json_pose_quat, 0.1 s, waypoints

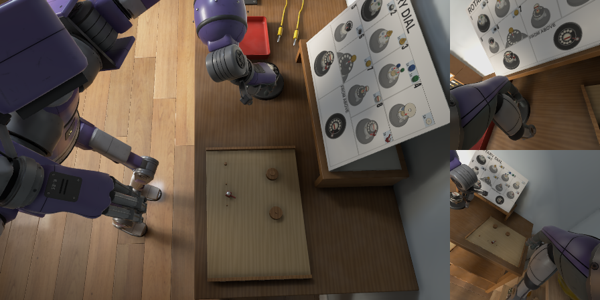R 311 -182 1202, 0 0 -100, 97 25 0, 96, tips 15 -12 123, 21 106 124, 4 106 125, -13 107 122. L 488 249 969, 0 0 -100, -64 -76 0, 25, tips 15 -19 124, 15 -75 125, 6 -43 74, -10 -40 66. Base. Camera 531 -255 1732, -10 39 -92, 95 30 2
{"right": {"position": [0.311, -0.182, 1.202], "rotation": [0.001, -0.611, -0.791, 0.000], "gripper": 0.096, "thumb": [0.015, -0.012, 0.123], "index": [0.021, 0.106, 0.124], "middle": [0.004, 0.106, 0.125], "ring": [-0.013, 0.107, 0.122]}, "left": {"position": [0.488, 0.249, 0.969], "rotation": [0.001, 0.939, -0.343, -0.002], "gripper": 0.025, "thumb": [0.015, -0.019, 0.124], "index": [0.015, -0.075, 0.125], "middle": [0.006, -0.043, 0.074], "ring": [-0.010, -0.040, 0.066]}, "base": [0.000, 0.000, 0.000]}

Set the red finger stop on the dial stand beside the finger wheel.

{"right": {"rotation": [-0.001, -0.616, -0.788, -0.002]}, "left": {"position": [0.487, 0.205, 0.966], "rotation": [0.005, 0.843, -0.538, -0.001], "gripper": 0.024, "middle": [0.006, -0.043, 0.073]}}
